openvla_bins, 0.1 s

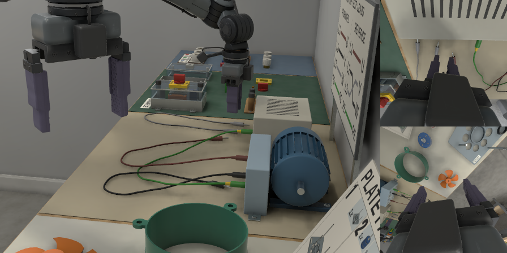R -135 -18 643, -1 94 35, -81 19 -55, 94. L 117 -54 1371, 0 94 34, -33 32 -89, 23. Base. Camera 513, 1 -94 -35

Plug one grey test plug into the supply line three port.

128 128 128 128 128 128 255 127 127 134 127 132 130 62 128 128 128
